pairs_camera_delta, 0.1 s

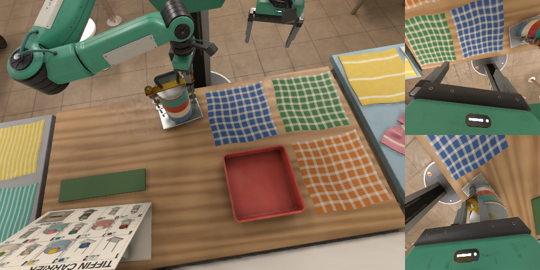R -48 -212 657, 7 35 93, -19 92 -33, 26. L 199 -289 561, 6 35 93, -97 -18 13, 110. Base. Camera 763, -6 -36 -93

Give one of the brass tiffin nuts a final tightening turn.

R: position x=+0 y=+0 z=-1 rotation rx=+0.3 ry=+1.4 rz=+3.7 grip=-26 | L: position x=+0 y=+0 z=+0 | base forward=+0 left=+0 turn_left=+0.0
